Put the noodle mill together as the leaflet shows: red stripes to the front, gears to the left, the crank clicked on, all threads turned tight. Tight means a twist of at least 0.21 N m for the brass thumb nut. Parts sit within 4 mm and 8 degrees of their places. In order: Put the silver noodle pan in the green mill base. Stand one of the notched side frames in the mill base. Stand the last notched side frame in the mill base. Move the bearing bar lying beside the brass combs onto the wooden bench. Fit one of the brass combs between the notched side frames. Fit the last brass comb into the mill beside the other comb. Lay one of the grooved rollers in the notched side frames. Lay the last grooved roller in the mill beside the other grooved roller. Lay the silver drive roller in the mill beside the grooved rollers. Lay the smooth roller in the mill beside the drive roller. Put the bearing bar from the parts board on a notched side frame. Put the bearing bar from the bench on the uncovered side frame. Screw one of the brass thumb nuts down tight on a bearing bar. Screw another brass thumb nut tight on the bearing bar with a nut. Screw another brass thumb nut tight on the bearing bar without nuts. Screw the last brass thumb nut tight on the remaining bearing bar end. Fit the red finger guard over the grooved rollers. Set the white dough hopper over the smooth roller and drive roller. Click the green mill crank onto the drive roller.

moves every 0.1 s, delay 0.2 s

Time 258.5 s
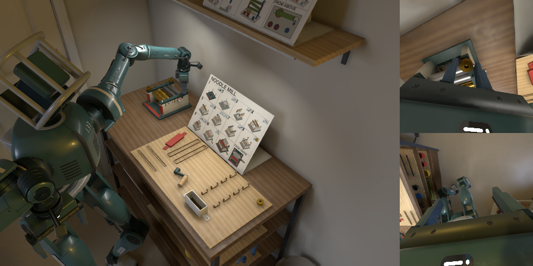C541 R411688358500600500439500421110e356660314 L476738610499600500513500401035e416663570

L500500500500446500500
L500500500501446500500
L500500500501445500500e501497499
L500500500500446500500
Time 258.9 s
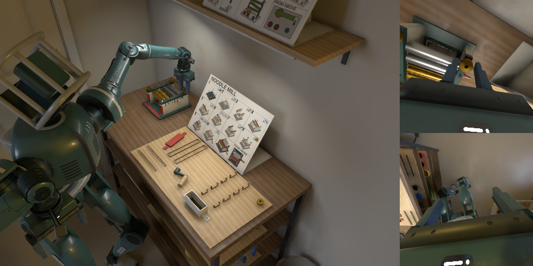C541 R411688358500600500439500421110e356660314 L476738610499600500582500443035e417662569

L500500500500446500500
L500500500500445500500
L500500500500446500500
L500500500500446500500
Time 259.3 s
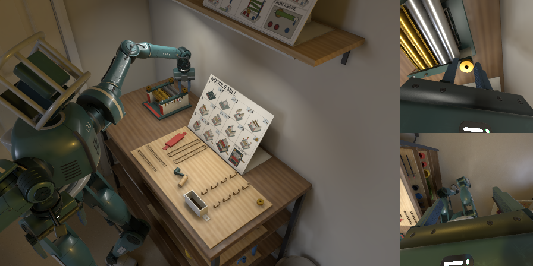C541 R411688359500600500439500421110e356660314 L476738610500600500598500522035e418660569

L500500500500446500500e503495498
L500500500500446500500
L500500500500446500500
L500500500500449500500
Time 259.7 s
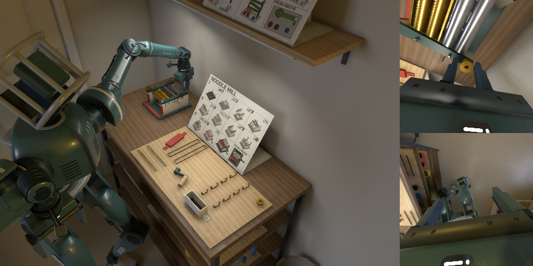C541 R411688358500600500439500421110e356660314 L476738610500600500550500587035e420657568

L500500500500469501500
L500500500500489500500
hold
hold
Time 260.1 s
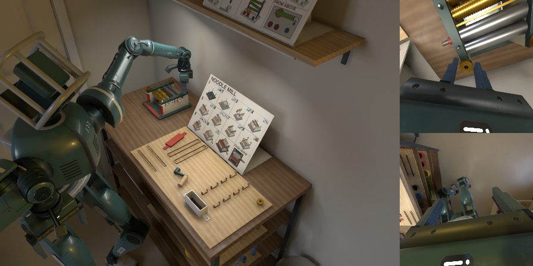C541 R411688358500600500439500421110e356660314 L476738610499600500493500600035e422655566

L500500500500504500487
L500500500500520500500
L500500500500538500500
L500500500500545500500
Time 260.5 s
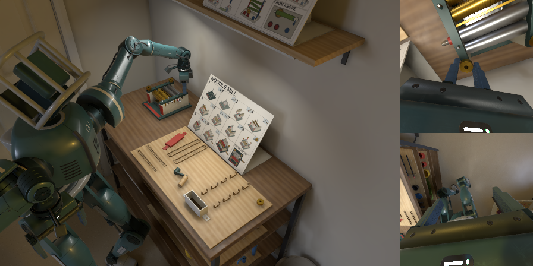C541 R411688358500600500439500421110e356660314 L476738610500600500499500600027e422655566

L500500500500546500500
L500500500500546500500
L500500500500547500500
L500500499500547500500
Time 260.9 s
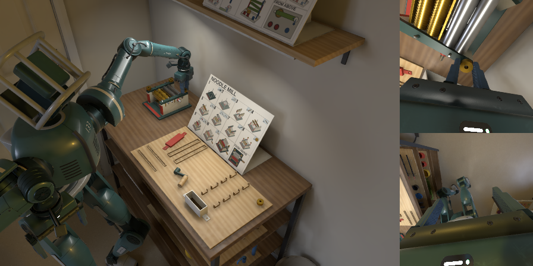C541 R411688359500600500439500421110e356660314 L476738610500600500562500578027e420656567

L500500499500546500500
L500500499500546500500
L500500499500547500500
L500500499499547500500
